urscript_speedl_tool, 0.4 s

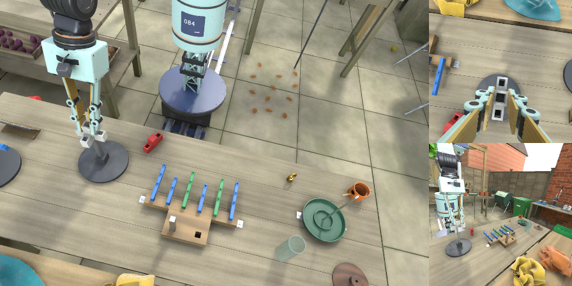R -288 659 470, -6 95 -29, -98 0 20, 25. Base. Camera 1679, 10 83 55, 99 -12 0

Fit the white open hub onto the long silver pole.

speedl(in_tool([-0.003, -0.001, 0.010, 0.00, 0.00, 0.00]), a=5)
rq_move(254)
set_base([0.000, 0.000, 0.000])
